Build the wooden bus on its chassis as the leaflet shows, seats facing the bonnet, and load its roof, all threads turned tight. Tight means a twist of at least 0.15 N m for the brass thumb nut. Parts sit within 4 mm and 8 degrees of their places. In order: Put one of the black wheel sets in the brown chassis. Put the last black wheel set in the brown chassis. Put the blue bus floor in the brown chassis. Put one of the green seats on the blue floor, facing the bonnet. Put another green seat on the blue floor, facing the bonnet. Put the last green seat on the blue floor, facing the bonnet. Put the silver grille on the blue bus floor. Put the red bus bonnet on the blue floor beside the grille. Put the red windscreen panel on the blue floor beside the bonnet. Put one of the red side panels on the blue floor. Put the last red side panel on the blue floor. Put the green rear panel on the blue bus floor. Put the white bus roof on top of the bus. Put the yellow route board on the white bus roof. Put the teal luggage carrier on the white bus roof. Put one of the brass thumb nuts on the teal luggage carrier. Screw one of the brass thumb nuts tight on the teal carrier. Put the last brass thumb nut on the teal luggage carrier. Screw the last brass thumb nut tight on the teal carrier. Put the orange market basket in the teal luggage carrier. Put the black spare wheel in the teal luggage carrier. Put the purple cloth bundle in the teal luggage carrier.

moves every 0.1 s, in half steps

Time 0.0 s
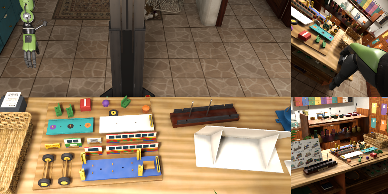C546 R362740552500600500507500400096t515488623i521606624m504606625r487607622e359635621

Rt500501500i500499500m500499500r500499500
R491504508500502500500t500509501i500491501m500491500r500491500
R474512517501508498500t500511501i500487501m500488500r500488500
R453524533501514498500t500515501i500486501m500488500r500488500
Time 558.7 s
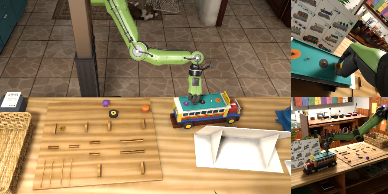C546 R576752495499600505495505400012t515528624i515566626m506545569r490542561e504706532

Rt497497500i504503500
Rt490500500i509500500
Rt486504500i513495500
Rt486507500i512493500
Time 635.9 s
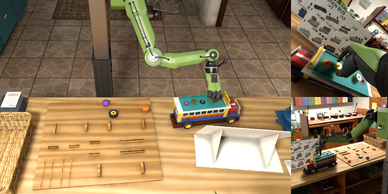C546 R600751500500600499511499401014t507528625i523568625m506545566r490542559e523712529

Rt490508500i510493500r500500502
Rt498509500i503492499m500500502
Rt506511499i496489498
Rt509513498i493487496r500500501
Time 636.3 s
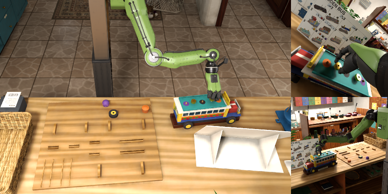C546 R600751500500600499511499401001t502536625i529560625m506544568r490542560e523712529

Rt511508499i495491497m500500501
Ri495492497
Rt511508499i495492497
Rt511509498i494492497
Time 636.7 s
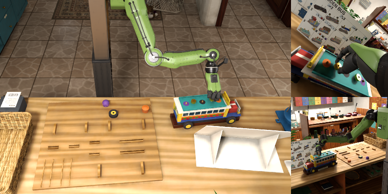C546 R600751500500600499511499401003t505534625i526561625m506544569r490542561e523712529

Rt512509497i494491496
Rt512510496i494490496
Rt512512496i495490496
Ri496489496
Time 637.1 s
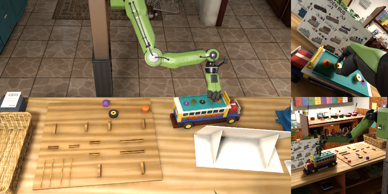C546 R600751499500600499511499401009t512530625i518564625m506544569r490542561e523712529

Rt509514496r500500501
Rt503500499i497501500
Rt502497499i499504500
Rt501497499i499505500
